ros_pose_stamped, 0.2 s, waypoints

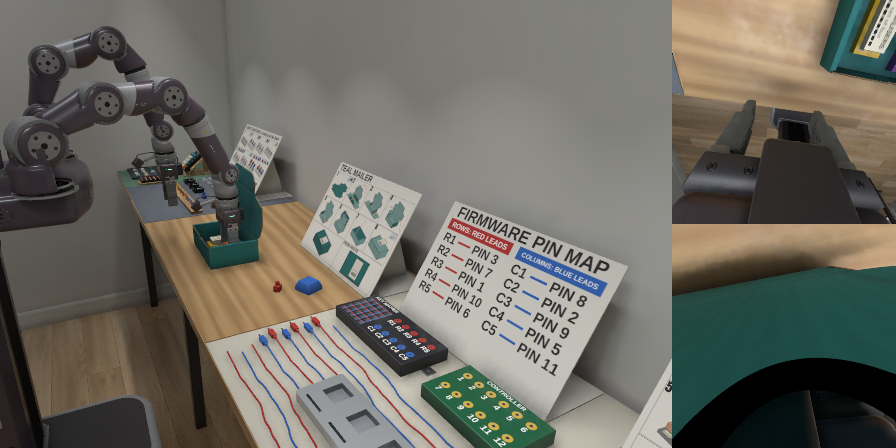R 497 -47 842, 0 0 -100, 2 -100 0, 69. L 371 175 944, 1 0 -100, 0 -100 0, 70. Base. Camera 167 -1397 1396, 43 84 -34, 89 -45 1
right_pose: {position: {x: 0.4974, y: -0.0467, z: 0.8418}, orientation: {x: -1.000, y: -0.009, z: 0.001, w: 0.002}}
right_gripper: {position: 0.0691}
left_pose: {position: {x: 0.3705, y: 0.1755, z: 0.9438}, orientation: {x: 1.000, y: 0.001, z: 0.007, w: 0.000}}
left_gripper: {position: 0.0697}
base: {forward: 0.0000, left: 0.0000, turn_left: 0.000}

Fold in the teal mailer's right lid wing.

right_pose: {position: {x: 0.4976, y: -0.0461, z: 0.8756}, orientation: {x: -1.000, y: -0.010, z: 0.000, w: 0.002}}
left_pose: {position: {x: 0.3864, y: 0.1768, z: 0.9558}, orientation: {x: 0.995, y: -0.021, z: 0.092, w: 0.001}}
left_gripper: {position: 0.0430}
base: {forward: 0.0000, left: 0.0001, turn_left: 0.000}
